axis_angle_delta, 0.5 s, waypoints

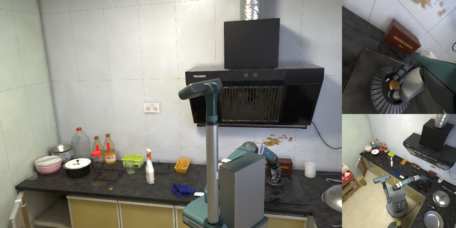R 162 -759 41, 0 0 -100, 11 -99 0, 27, tips 14 14 124, 22 56 126, 4 56 125. Base. Camera -853 1059 1041, 74 -62 -23, -65 -76 -5

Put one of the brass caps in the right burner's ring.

position: -0.2 0.0 0.0; rotation: -0.59 0.65 -0.49 0.1; gripper: 1.2; thumb: 0.2 1.9 -0.3; index: -0.1 -1.1 -0.4; middle: 0.1 -0.7 -0.3
base: 0.0 0.0 0.0
